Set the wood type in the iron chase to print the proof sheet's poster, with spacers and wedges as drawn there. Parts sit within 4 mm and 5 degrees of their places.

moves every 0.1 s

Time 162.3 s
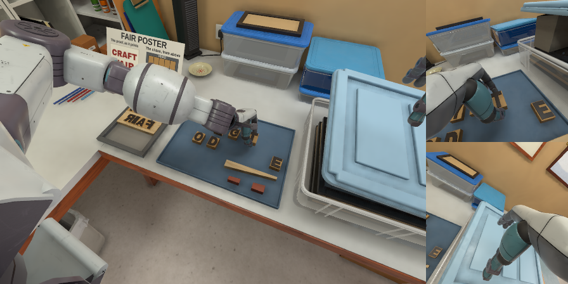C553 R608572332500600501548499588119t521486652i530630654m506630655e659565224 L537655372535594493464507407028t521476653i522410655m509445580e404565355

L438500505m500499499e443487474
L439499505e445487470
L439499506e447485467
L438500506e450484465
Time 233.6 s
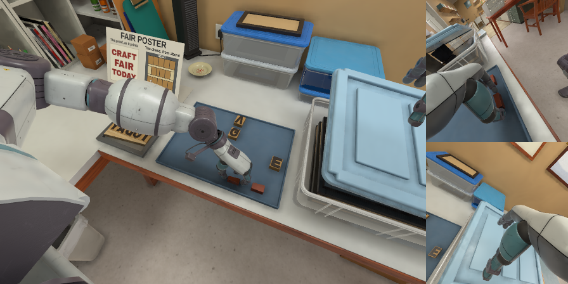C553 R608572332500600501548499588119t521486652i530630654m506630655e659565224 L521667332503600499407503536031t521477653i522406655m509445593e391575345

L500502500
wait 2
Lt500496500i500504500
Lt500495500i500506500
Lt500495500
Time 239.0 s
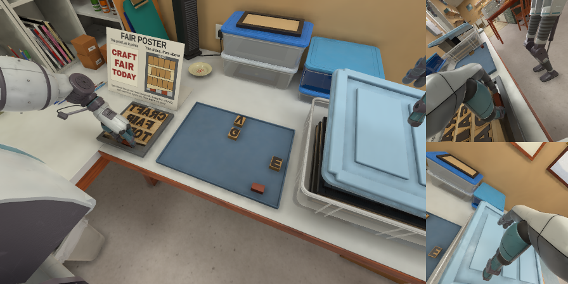C553 R608572332500600501548499588119t521486652i530630654m506630655e659565224 L412668372505600500407505536025t522474653i522412655m509445579e348547307

Lt500501500i500499500
Lt500501500
Lt500503500i499497500
Lt500504500i499497500
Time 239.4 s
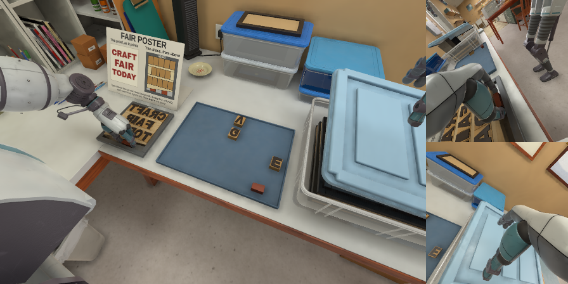C553 R608572332500600501548499588119t521486652i530630654m506630655e659565224 L412668372505600500407505536027t522475653i522410655m509445579e348547307

Li499496500m500500501
Lt500501500m500501507
Lm500502509
Li500499500m500502509
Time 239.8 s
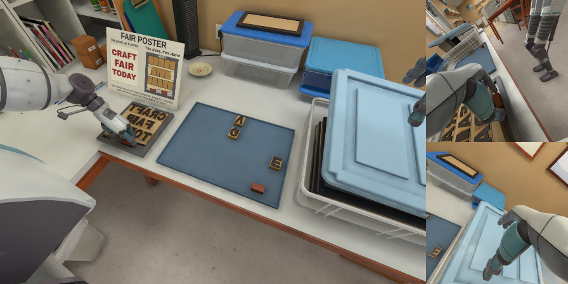C553 R608572332500600501548499588119t521486652i530630654m506630655e659565224 L412668372505600500407505536031t522478653i521407655m509446586e348547307

L500500500500500501500m499500507
L502498500503500507500m499499505
L503495499505500513500
L502494499506500515500m500499502
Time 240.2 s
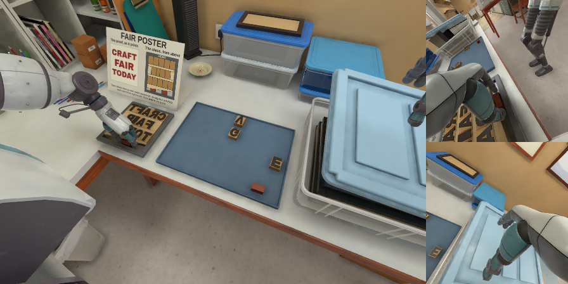C553 R608572332500600501548499588119t521486652i530630654m506630655e659565224 L412667372495600503407494536031t522477653i522406655m508446592e348546306

L500495501505500512500
L494497503503500507500
L488499505
L485500505
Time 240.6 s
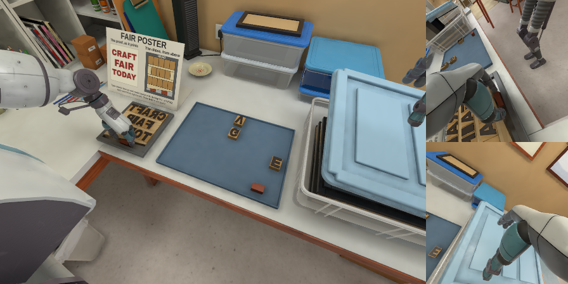C553 R608572332500600501548499588119t521486652i530630654m506630655e659565224 L408665374483598508408482535031t522477653i522406655m508446593e347545305

L485501505
L485500506
L485500506
L485500506
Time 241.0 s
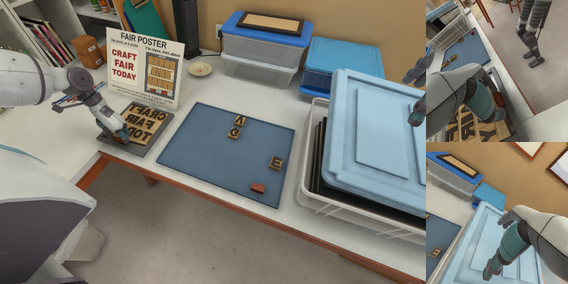C553 R608572332500600501548499588119t521486652i530630654m506630655e659565224 L402665376484598508408482535031t522477653i522406655m508445593e347544305

L485501505
L485500505
L486500505
L488500505
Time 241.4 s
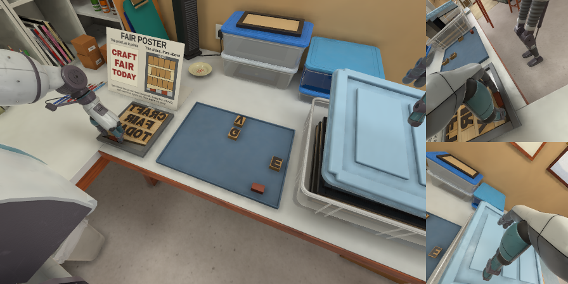C553 R608572332500600501548499588119t521486652i530630654m506630655e659565224 L396666378484598508408482535031t522477653i522406655m508445593e347544304

L492500503
L496500502
hold
L502498499
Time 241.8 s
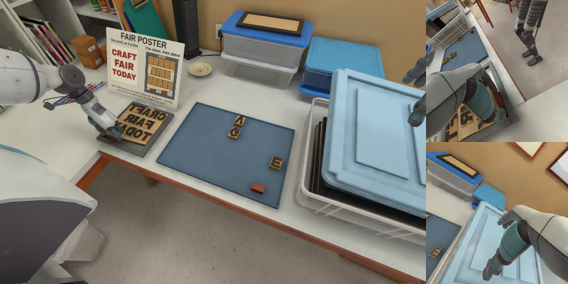C553 R608572332500600501548499588119t521486652i530630654m506630655e659565224 L394666379484598508408482535031t522477653i522406655m508445593e347544304

L504495498
L504485498
L506477498
L521478492500500499500e495499492
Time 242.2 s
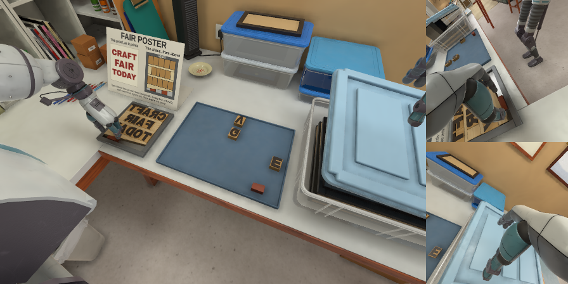C553 R608572332500600501548499588119t521486652i530630654m506630655e659565224 L397658378484598508408482535031t522477653i522406655m508446593e345542302

L538484485499500499500
L550491482499500498500
L554497479498500498500
L556500479499500497500
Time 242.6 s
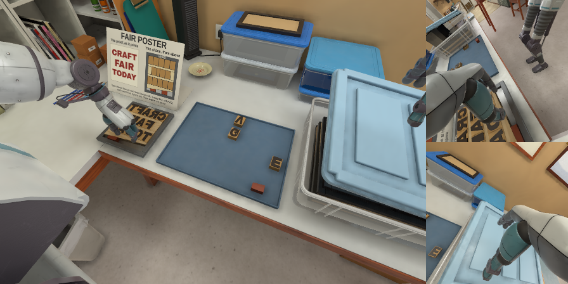C553 R608572332500600501548499588119t521486652i530630654m506630655e659565224 L419655370486599506408484536031t522477653i522406655m508445593e345543302

L556500479499500497500
L556499478499500497500
L556499478499500497500
L556500478499500497500
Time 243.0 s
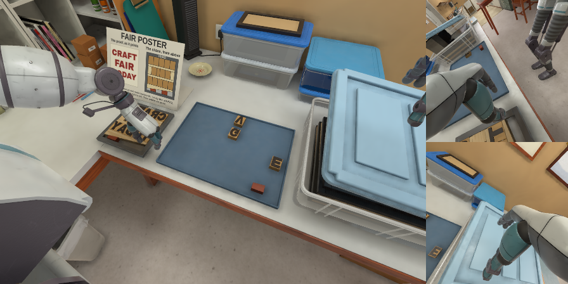C553 R608572332500600501548499588119t521486652i530630654m506630655e659565224 L440655362489599506407487536031t522477653i522406655m508445593e349546308

L555500479499500497500
L556499480499500497500
L556499479498500497500
L555499478
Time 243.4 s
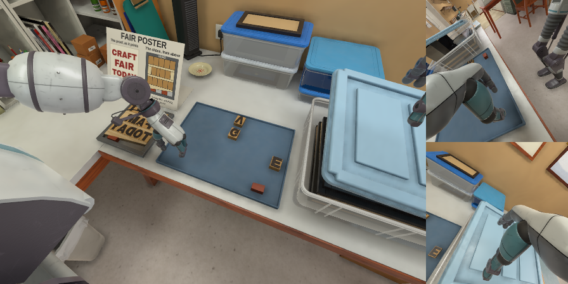C553 R608572332500600501548499588119t521486652i530630654m506630655e659565224 L468655352492600503407491536031t522477653i522406655m508445593e356553318

L555499478499500497500e523515526
L556499479499500497500e526514528
L556499480499500497500e529516528
L556500478499501497500e532518528
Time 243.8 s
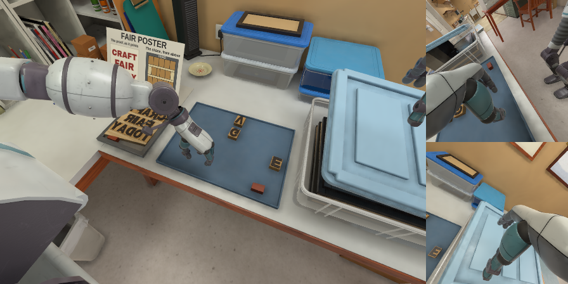C553 R608572332500600501548499588119t521486652i530630654m506630655e659565224 L492655343495600502407495536031t522477653i522406655m508445593e367560330

L556500478499500497500
L555499479499500497500
L555499479500500497500
L556499478500500497500e543519525
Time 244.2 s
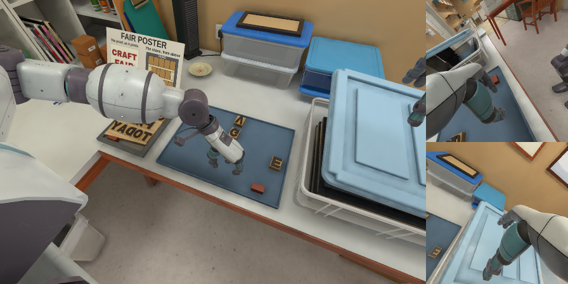C553 R608572332500600501548499588119t521486652i530630654m506630655e659565224 L516655334498600501407498536031t522477653i522406655m508445593e383569342

L556499478499500497500e545518524
L555500480499500497500e546518521
L551502481499500497500e545519516
L537507486e534517510
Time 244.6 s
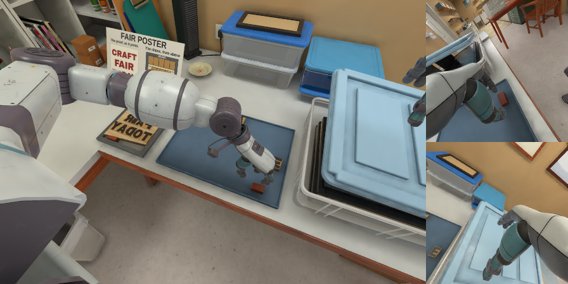C553 R608572332500600501548499588119t521486652i530630654m506630655e659565224 L537655327501600499407502536031t522477653i522406655m508445593e403577351

L522512491500500498500e521514504
L509510496
hold
hold
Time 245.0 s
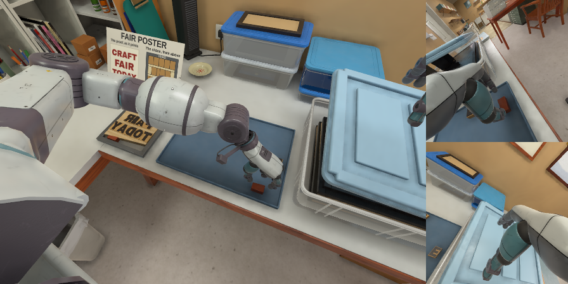C553 R608572332500600501548499588119t521486652i530630654m506630655e659565224 L543658325503600499407503536031t522477653i522406655m508445593e409581353

hold
L500506500
L500513501
L500516500
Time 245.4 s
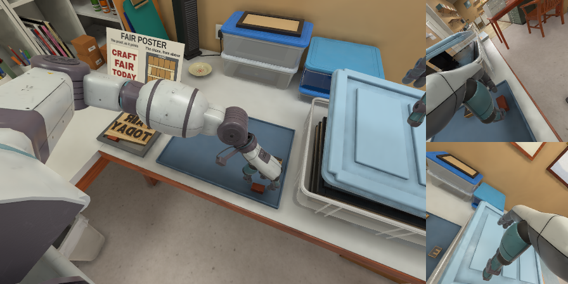C553 R608572332500600501548499588119t521486652i530630654m506630655e659565224 L543662325503600499407503536031t522477653i522406655m508445593e409582352

L500515501
L499514500501499500500
L499512500
L500506500
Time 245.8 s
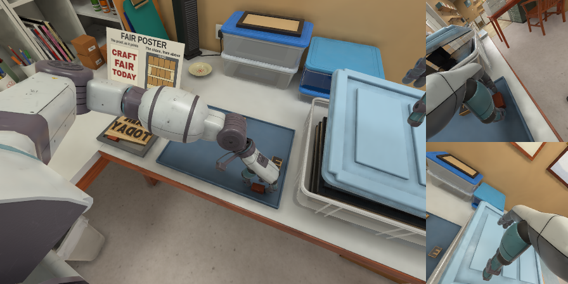C553 R608572332500600501548499588119t521486652i530630654m506630655e659565224 L543667325503600500407503536031t522477653i522406655m508445593e410585352

L500502500
hold
L500500500
Lt499499500i500503500
Lt500495500i501506500
hold
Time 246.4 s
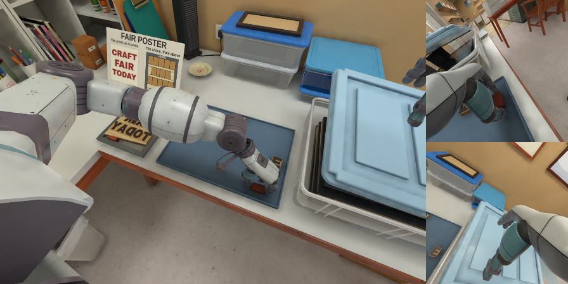C553 R608572332500600501548499588119t521486652i530630654m506630655e659565224 L543667325503600500407503536027t522475653i522409655m508445593e410585351

Lt500496500i501506500
Lt500497500i500505500
Lt500499500i500503500
Lt500494499i500507499m500500497
Lt500489498i501511498m500501496
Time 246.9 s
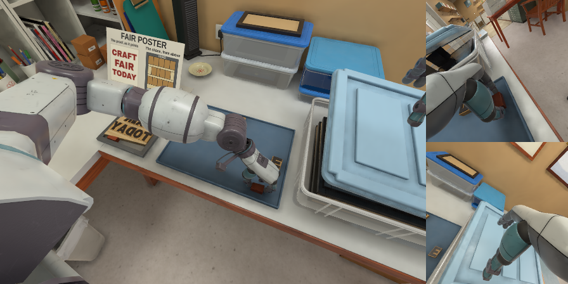C553 R608572332500600501548499588119t521486652i530630654m506630655e659565224 L543667325503600500407503536024t522473653i522413655m508445591e410585351

L500498500i501511497
L500488500t501487498i502513497m500500496
L497477501m500500496
L485473506m500500496e483480500
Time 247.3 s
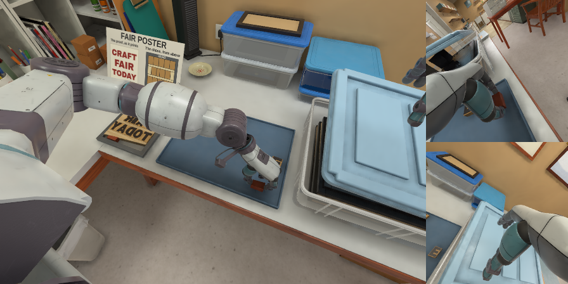C553 R608572332500600501548499588119t521486652i530630654m506630655e659565224 L542662325503600500407503536023t521473653i522414655m509446587e408583352

L471475511m500500496
L456484517
L445495520m500500496
L441500522499500500500
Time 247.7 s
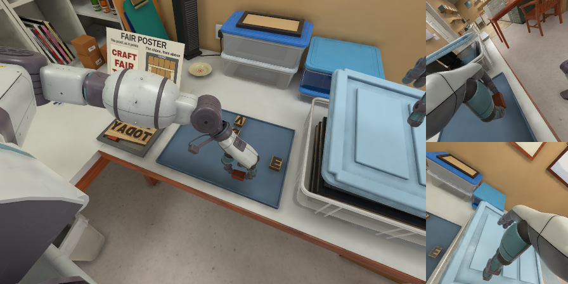C553 R608572332500600501548499588119t521486652i530630654m506630655e659565224 L525655331503600500407503536023t521473653i523414655m509446582e391573346

L441500522m500499497e451477473
L442500523e455476472
L442500523e458477471
L442499523e462478470
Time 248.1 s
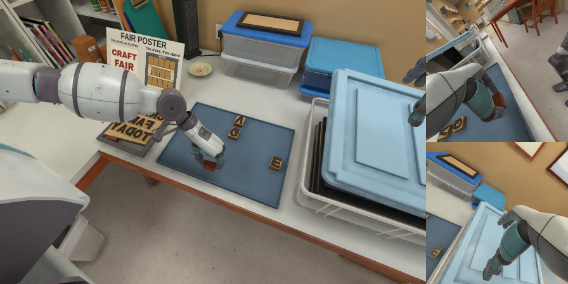C553 R608572332500600501548499588119t521486652i530630654m506630655e659564224 L496655341504600500407503536023t521473653i523414655m509445580e371563333

L441500522
L442499523500500500500
L441501522
L442500523
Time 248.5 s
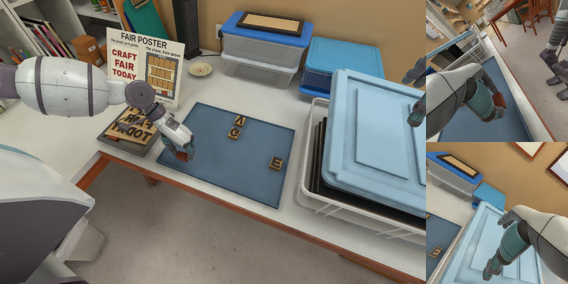C553 R608572332500600501548499588119t521486652i530630654m506630655e659565224 L471655351504600500407504536023t521473653i523414655m509445580e357555320

L442500522
L442500522
L442499523
L442499523
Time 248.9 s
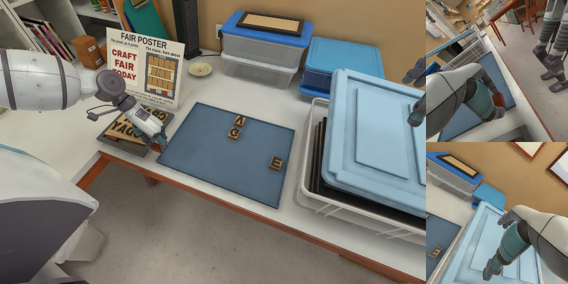C553 R608572332500600501548499588119t521486652i530630654m506630655e659565224 L449654359504600500407504536023t521473653i523414655m509445580e350547309

L442501522
L443502521e492494487
L447504520500501500500
L462511515
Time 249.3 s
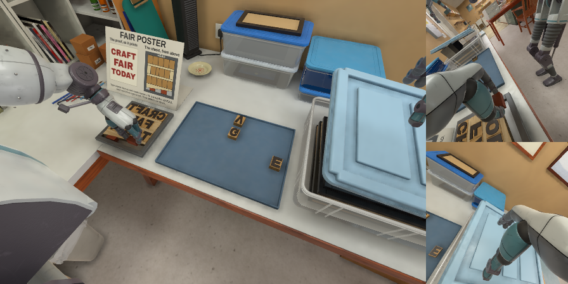C553 R607571331500600501548500588119t521486652i530630654m506630655e659564224 L424654366505600500407504536023t521473653i523414655m509445580e346542303

L480516509500500501500
L492515503
hold
hold
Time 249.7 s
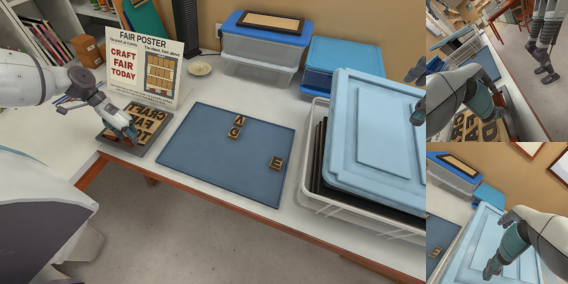C553 R607571331500600501548499588119t521486652i530630654m506630655e659564224 L418659369504600500407504536023t521473653i523414655m509445580e346543304

L501499499
hold
hold
L501505500
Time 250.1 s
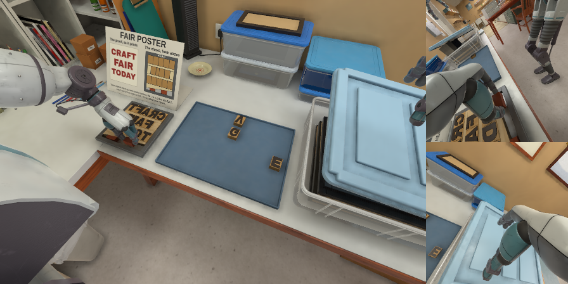C553 R607571331500600501548499588119t521486652i530630654m506630655e659564224 L419659369504600500407504536023t521473653i523414655m509445580e347543304

L502509500
L502509501501500500500
L501507501
L500504501
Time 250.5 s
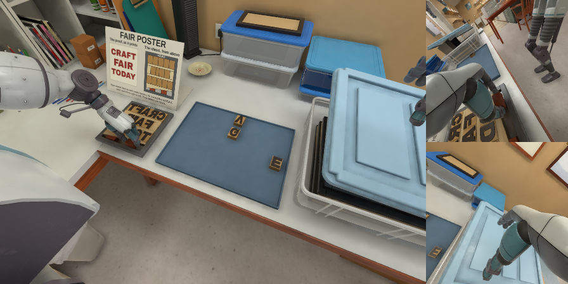C553 R607571331500600501548499588119t521486652i530630654m506630655e659564224 L419662369504600501407503536023t521473653i523414655m509445580e347545305

L501502502
L501503501
L500505500t502487498i501512498m500499499
L500507500
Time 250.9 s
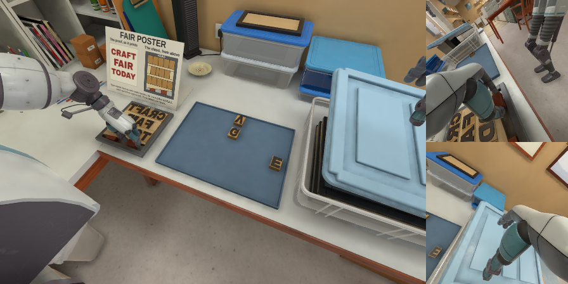C553 R607571331500600501548499588119t521486652i530630654m506630655e659564224 L419664369504600501407503536023t521473653i522413655m509445579e348545306

L500507500
L498507500
L497505501
L495503502
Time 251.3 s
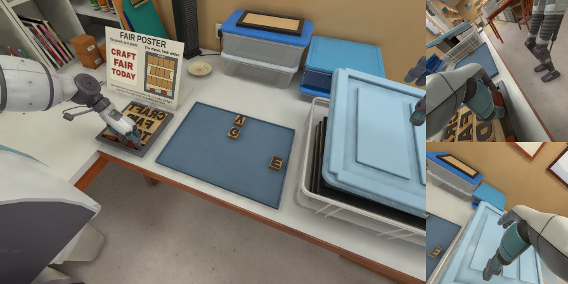C553 R607571331500600501548499588119t521486652i530630654m506630655e659564224 L419666370504600501407503536023t522472653i522413655m509444579e348546307

L493502502
L492502502
L493502502
L496502502
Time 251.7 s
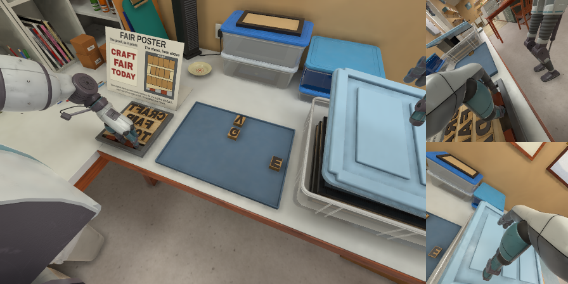C553 R607571331500600501548499588119t521486652i530630654m506630655e659564224 L416666371504600501407503536023t522472653i522413655m509444579e348546307

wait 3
Lt500491498i501510498
Lt500497500i500503500
Lt500501500i500499500
hold
